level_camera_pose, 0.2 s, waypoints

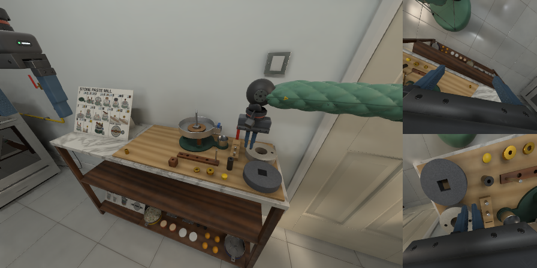R 194 317 451, 0 100 1, -95 0 31, 10. L -324 92 248, 0 100 0, -100 0 6, 110. Camera 446, 0 51 86, 100 0 0
R549579363500600501405500531010 L419523312500600500400500506110

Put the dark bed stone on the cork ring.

R555584353500600500405500531010
